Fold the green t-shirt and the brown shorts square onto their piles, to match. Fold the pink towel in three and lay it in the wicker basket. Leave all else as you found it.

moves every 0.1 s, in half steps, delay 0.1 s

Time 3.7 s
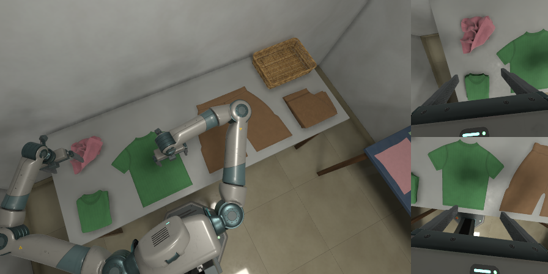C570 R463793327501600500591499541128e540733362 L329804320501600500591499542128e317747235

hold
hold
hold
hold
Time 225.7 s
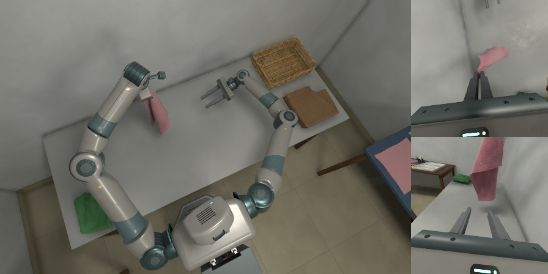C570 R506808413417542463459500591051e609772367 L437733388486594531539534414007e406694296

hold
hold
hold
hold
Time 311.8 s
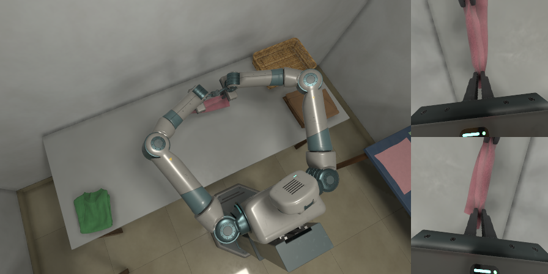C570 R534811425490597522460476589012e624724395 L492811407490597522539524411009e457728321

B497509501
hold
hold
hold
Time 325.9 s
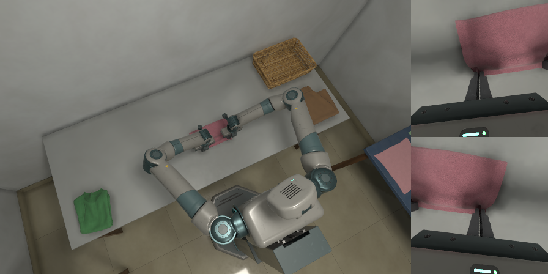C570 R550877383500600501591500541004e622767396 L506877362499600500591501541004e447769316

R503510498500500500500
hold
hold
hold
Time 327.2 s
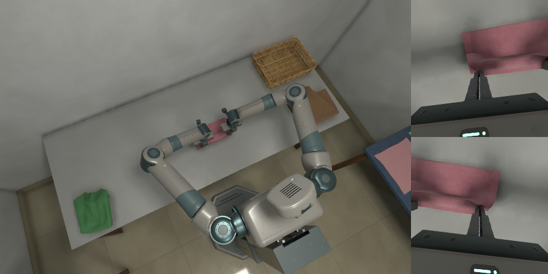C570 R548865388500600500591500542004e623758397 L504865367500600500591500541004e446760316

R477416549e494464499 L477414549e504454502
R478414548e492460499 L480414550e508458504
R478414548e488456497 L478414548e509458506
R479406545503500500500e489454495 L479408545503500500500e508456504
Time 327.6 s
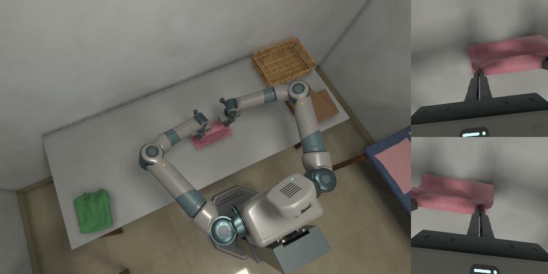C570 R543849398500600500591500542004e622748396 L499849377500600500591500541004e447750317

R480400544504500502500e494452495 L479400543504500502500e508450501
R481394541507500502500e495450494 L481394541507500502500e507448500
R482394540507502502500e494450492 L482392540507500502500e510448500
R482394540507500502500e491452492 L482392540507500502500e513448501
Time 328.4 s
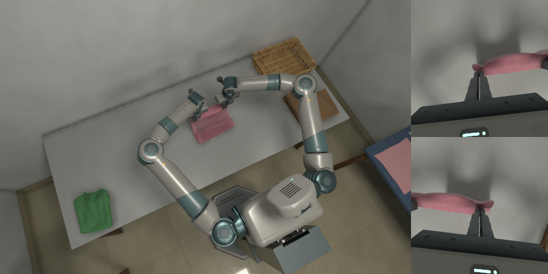C570 R536814414497600506591500542004e621730393 L492814392497600506591500541004e450731316

R481394539508500504500e478458487 L483394537507500502500
R482402536508500504500e478462487 L484402536508500504500
R485412533508500504500 L483412535508500504500
R486420532510500503500 L485420531508500504500
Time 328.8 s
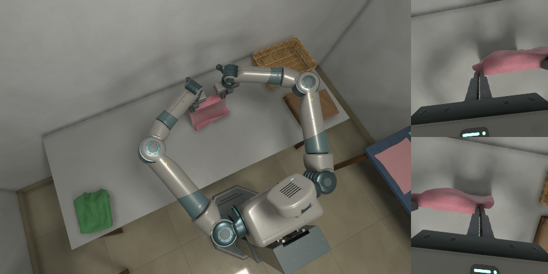C570 R533797421495599510591500542004e618723391 L489797399495599510591500541004e453724316

R485422531510500503500 L485422531508500504500
R485422531510500503500 L485420531509500506500
R485420531508500504500 L485422531509500506500
R488420531509500506500e477470485 L485420531508498504500
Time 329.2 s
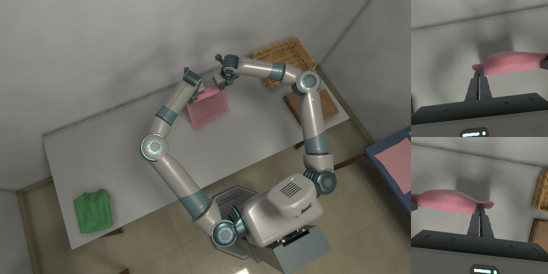C570 R530784426494599515591500542004e616718389 L486783405493599515591500541004e456719317

R487424529508500504500 L489424528508500504500
R491436524508502504500 L491436524507500502500
R493452518 L493452518507500502500
R495464514504500502500 L492466513
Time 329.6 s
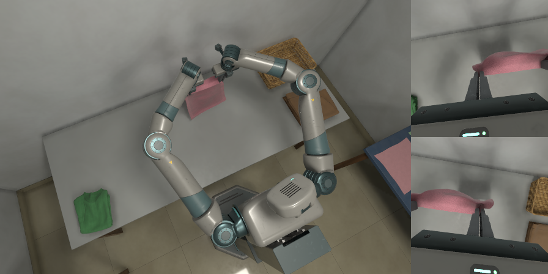C570 R528772431491598519591500541004e613713386 L484771410491598519591500541004e460715318

R495470511504500502500 L495470511504500502500e518488507
R498480507 L498478507
R500488503
hold
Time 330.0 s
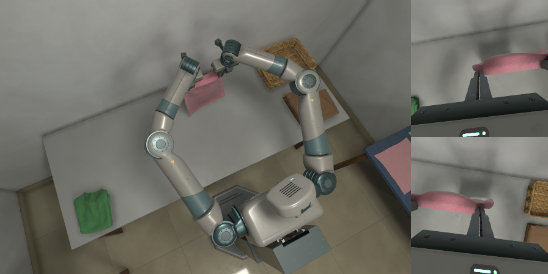C570 R527767434491597520591500541004e612712386 L483767412491597521591500541004e462712318

R500498497500500500500
hold
hold
hold
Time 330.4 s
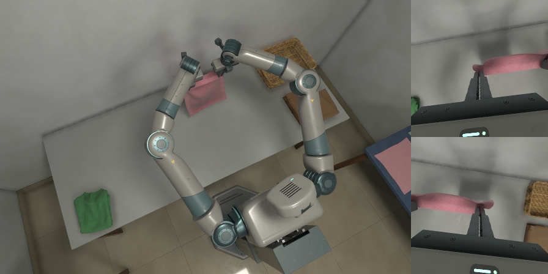C570 R527767434491597520591500541004e611712385 L483767412491597521591500541004e462712318

hold
hold
hold
L500498497
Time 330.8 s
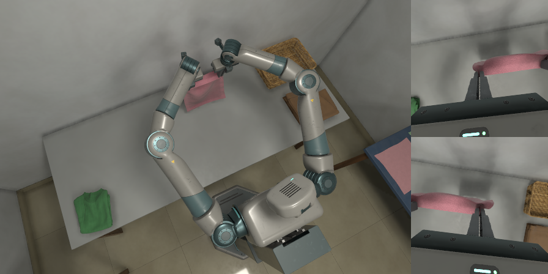C570 R527767434491597520591500541004e611712385 L483767412491597521591500541004e462712318

hold
hold
hold
hold
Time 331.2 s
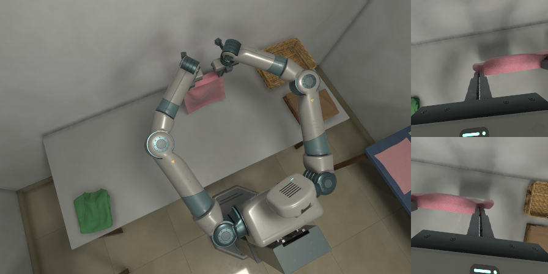C570 R527767434491597520591500541004e611712385 L483767412491597521591500541004e462712318

hold
hold
hold
hold
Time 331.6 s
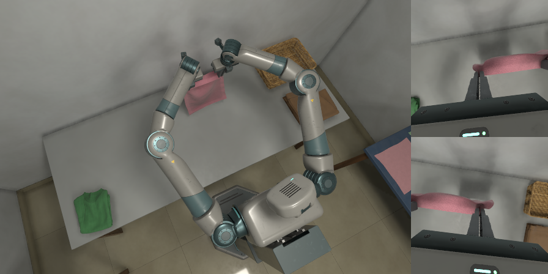C570 R527767434491597520591500541004e611712385 L483767412491597521591500541004e462712318

hold
hold
hold
hold
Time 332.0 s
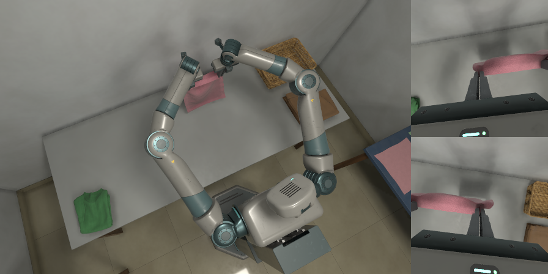C570 R527767434491597520591500541004e611712385 L483767412491597521591500541004e462712318

hold
hold
R494516512503500500500 L494516512501500502500
R487534527504500502500 L487536527504500502500
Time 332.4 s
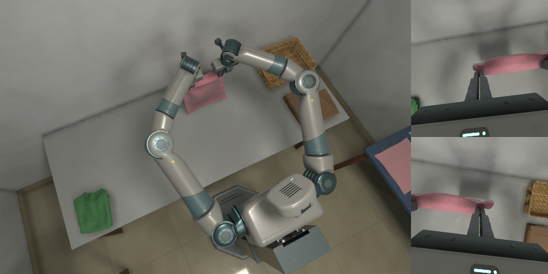C570 R527767434491597520591500541004e611712385 L483767412491597521591500541004e462712318

R481552539504500502500 L481552539
R480556544505500504500 L480556544507500502500
R479554543507500502500 L480554544507500502500
R484552539507500502500e469536505 L482550540508500504500
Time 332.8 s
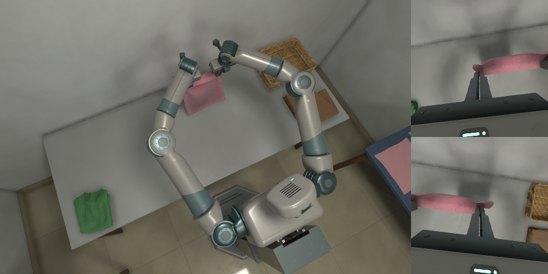C570 R524774439490597522591500541004e608717387 L480774418490597522591500541004e463718321

R486544532507500502500 L485544531
R491538524 L489540523
R491534519504500502500 L491536519504500502500
R492536513504500502500 L493534515e508522514
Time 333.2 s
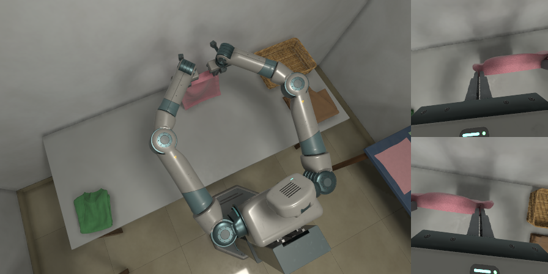C570 R521783446489596525591500541004e605722388 L478783424488596525591500541004e464723324

R502534496 L502534496
R513532473500500500500 L513532473
R522530456 L521530457499500498500
R525530447497500500500 L524528448
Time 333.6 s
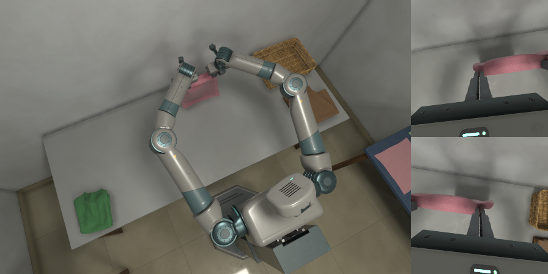C570 R521790446488596526591500541004e608725390 L478790424488596526591500541004e461726323

R529536439494500499500 L527536438496500498500
R532546429e537508510 L532546429495500496500e468508476
R535552422493500498500e539508509 L536552421493500498500
R538554420493500498500e539508509 L537554418493500498500
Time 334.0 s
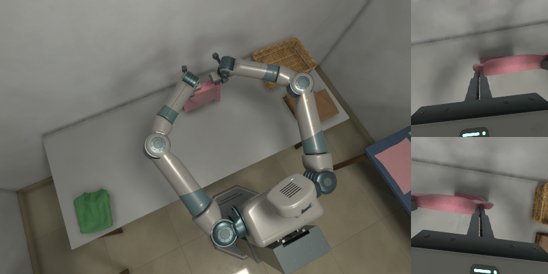C570 R525796437489596525591500542004e614725391 L482796415489596525591500541004e456726320

R537560418492500496500 L537560418493500498500
R538568420492500496500 L536570421492500496500
R538578423490500497500 L535578422491500494500
R534580425490500497500 L534580425491500494500
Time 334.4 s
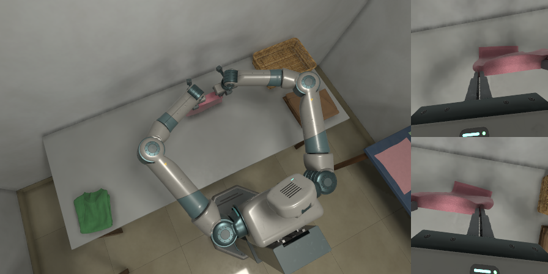C570 R532808422491597521591500541004e622728393 L489808400490597521591500541004e449729315

R534578425490500497500e514532509 L534580425491500494500
R536578424492500496500 L534578425492500496500
R536578424492500496500 L535578422490500497500
R535578422490500497500 L535578422490500497500e489538498
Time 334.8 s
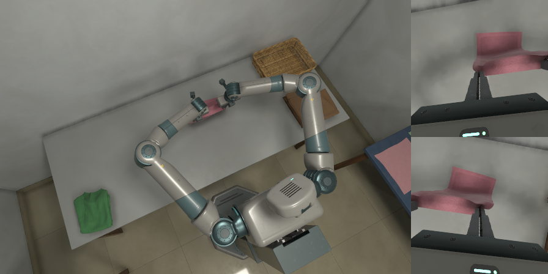C570 R538822410493598516591500542004e625733394 L494822388493598516591500541004e446736313

R536578424489500495500 L536578424489500495500e494534502
R538578420489500495500 L536578421489500495500
R537576418489500495500 L538576420489500495500
R538576417489500495500e499542506 L537576418489500495500
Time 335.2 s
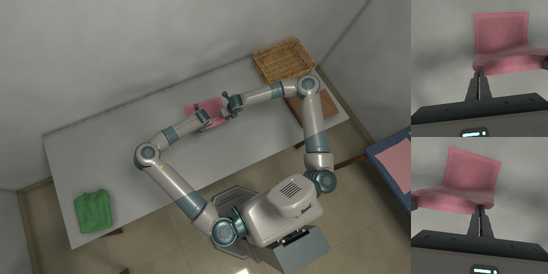C570 R543834398495599511591500542004e627738395 L499834377495599511591500541004e445740313

R538576417488500494500 L537576418489500495500
R538576417488500494500 L537578418488500494500
R537576418488500494500 L538578417488500494500
R538578420489500495500 L537578418488500494500e501556504
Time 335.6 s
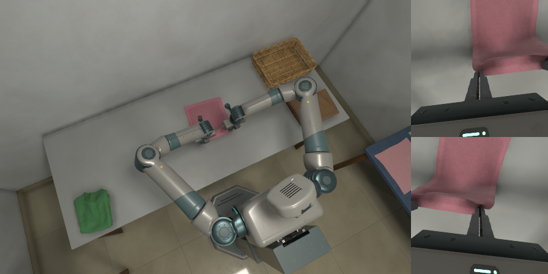C570 R550849383498600504591500542004e627747397 L506849361498600504591500541004e443750313

R534576425489500495500 L536574424489500495500
R533574431489500495500e492552503 L532572432489500495500
R530570436489500495500 L530570436489500495500
R527568438489500495500 L528570440491500494500
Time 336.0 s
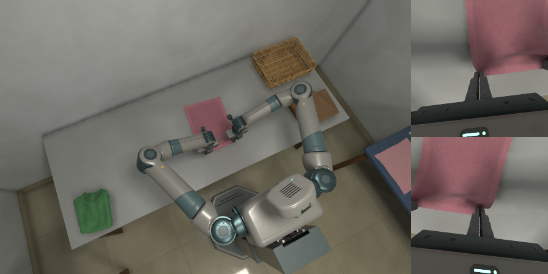C570 R556862371501600498591500542004e626756397 L512862349501600498591500541004e444759314

R522558449490500497500 L522560449492500496500
R518546460 L518546460
R516536468496500498500 L514534468496500498500
R514530472 L514530472
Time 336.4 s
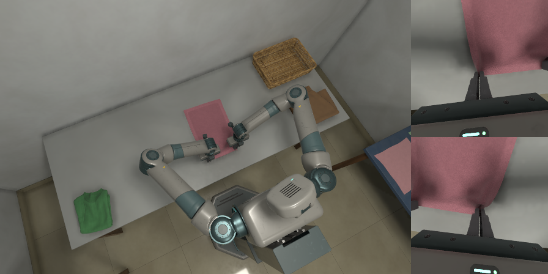C570 R559871363503600493591500542004e625763397 L515871342503600494591500541004e445766314

R510520480 L510520480
L505510489
R502502496
hold
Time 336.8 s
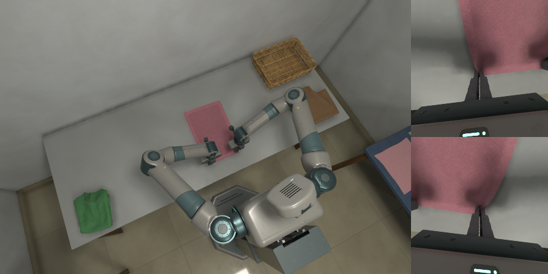C570 R561875360504600493591500542004e625766396 L517875338503600493591500541004e445769314

hold
hold
R504500499500500500511 L498500497500500500511e500498500
R508500501501500502527 L494502495501500502527e500496500
R512502503 L491502494503500500500
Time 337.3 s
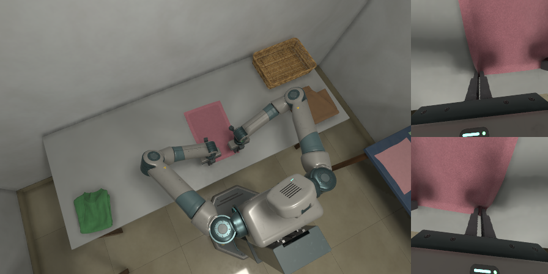C570 R561875360504600493591500542028e625766396 L517875338503600492591500541027e445769314

R512502503504502502515 L490502493504500502515
R512502503 L490502493504500502500
R510498503504498502500 L490500493504500502500
R506484508505492504500 L490484500504508502500
